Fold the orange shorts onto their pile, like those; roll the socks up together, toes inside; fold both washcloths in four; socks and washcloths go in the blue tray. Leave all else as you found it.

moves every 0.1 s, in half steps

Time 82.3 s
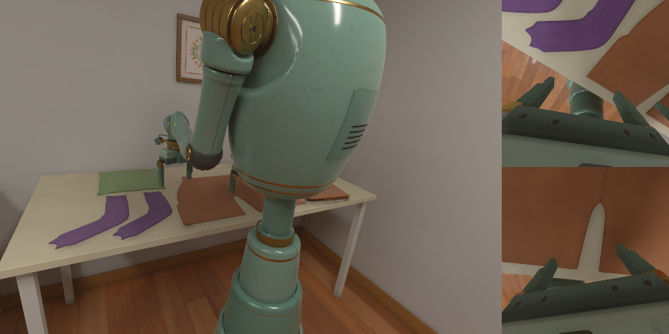C518 R502618528500600501565500576110e562523536 L440595475501600500566499576110e473544411

hold
R507480510503506501500 L496486500504502503500
R515448526508518503500 L490466503507508505500
R519428535512524505500 L487452504508510507500
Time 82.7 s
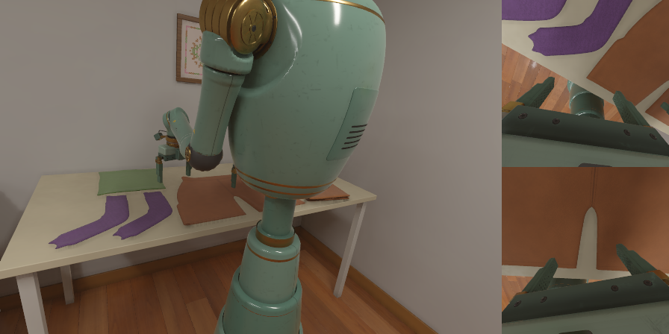C518 R504611531499600505572498570110e565520539 L439590475498600504568499573110e473545410

R521424539512524505500 L487450504509512509500
R522424540512524505500 L485450505509512509500
R521424539510526506500 L485452505509510509500
R521424539510526506500 L485450505511510508500
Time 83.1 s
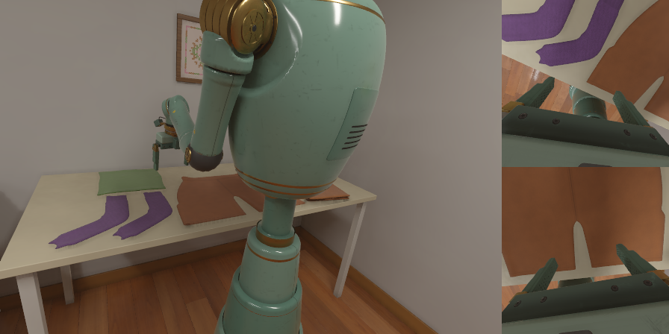C518 R508596539495599512582497557110e576512544 L436580476493599510574498568110e473545410

R521422539512526505500 L485450505511512508500
R521424539512526505500 L485450505508512507500
R521424539512526505500 L485450505508510507500e487498502
R522422540512526505500 L485450505509510509500
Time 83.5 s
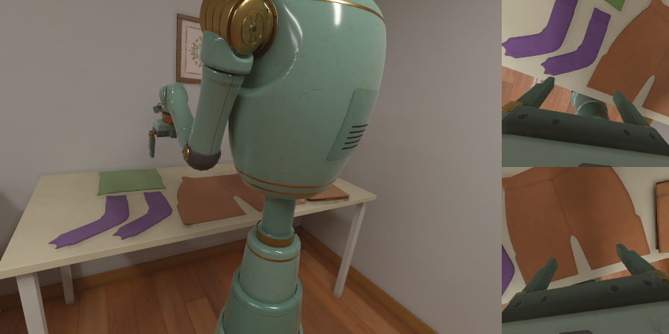C518 R513579547494597522592497539110e584503547 L432569478488598518579498561110e472544410

R523422538511526504500 L484450503509512509500
R524422540511526504500 L487448504511512508500
R524422540512526505500 L487448504511510508500
R524422540512526505500 L485448505511510508500
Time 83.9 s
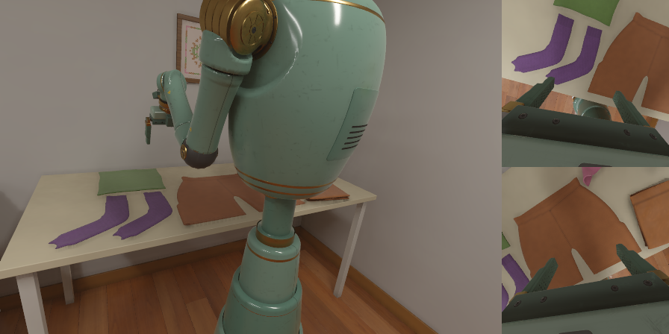C518 R518562556495595531598499520110e591494549 L429558479484595527584499554110e470544411

R523424538512524505500 L485450505509510509500
R516444528510518502500 L489464505505508506500
R506476513504508500500 L496484502504504503500
hold
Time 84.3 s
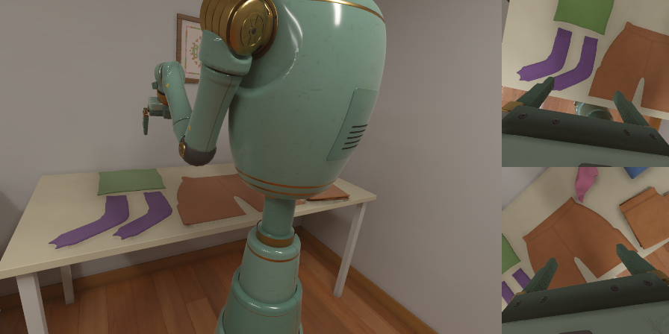C518 R521550561497593537600500507110e594488549 L427550480482593533587500549110e468543413

hold
hold
R502500499 B501497505
B503490517
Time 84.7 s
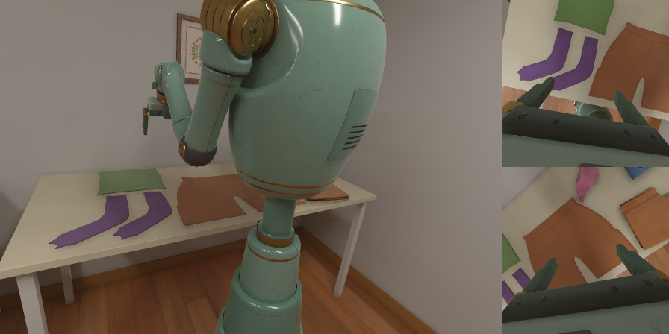C518 R520550562497593538600500509110e594488550 L427550479481593533587500550110e469543413

B506482533
B509474548
B511469558
B513465565
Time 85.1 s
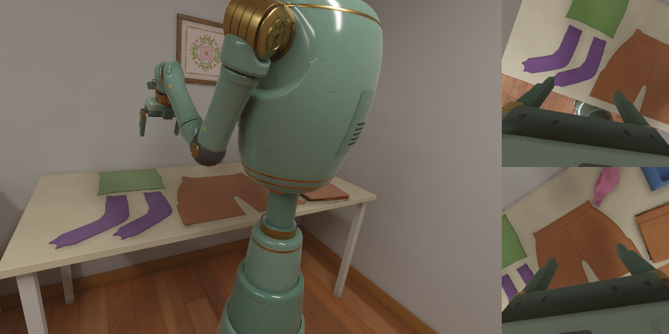C518 R507551570492593537598500521110e581488567 L425551476477593530580500560110e475543415

B513464567
B512466564
B510471554
B508477542
